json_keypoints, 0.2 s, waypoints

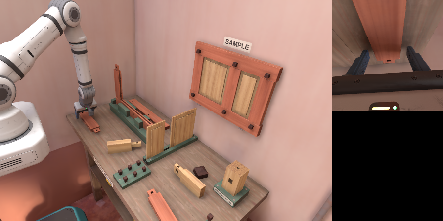R 404 308 804, -2 48 -88, -100 -5 0, 76. Base. Camera 148 -809 1503, 52 68 -52, 81 -58 5
{"arm": {"points": [406.8, 250.1, 908.9, 451.8, 310.1, 803.8, 356.2, 305.6, 803.8]}, "base": [0.0, 0.0, 0.000]}

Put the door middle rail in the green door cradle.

{"arm": {"points": [405.8, 252.3, 904.8, 451.1, 312.4, 799.8, 355.4, 308.0, 799.7]}, "base": [-0.1, 0.0, 0.000]}
